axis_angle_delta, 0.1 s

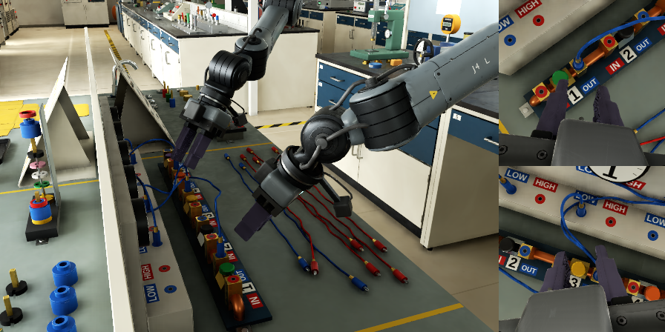R 384 -39 142, 54 19 -82, 47 -88 11, 32. L 328 226 117, 44 -35 -82, -71 -70 -9, 32. Base. Camera 535 837 493, -29 -87 -39, -95 32 0

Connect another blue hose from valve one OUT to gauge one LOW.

right position: -2.4 -2.3 1.1; rotation: -0.73 0.50 0.47 9.6
left position: -0.8 -0.2 0.3; rotation: 0.84 0.39 -0.38 9.3
base: 0.0 0.0 0.0
